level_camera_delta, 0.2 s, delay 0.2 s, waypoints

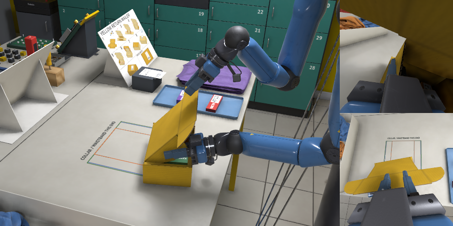R 81 583 1143, -60 80 6, 9 0 100, 36. L 12 758 1017, -98 20 -3, -6 -14 99, 7. Base. Camera 877, 1 51 86, 100 -2 0

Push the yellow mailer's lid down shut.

R447553511499500489500 L499500500500500498499 B501499500
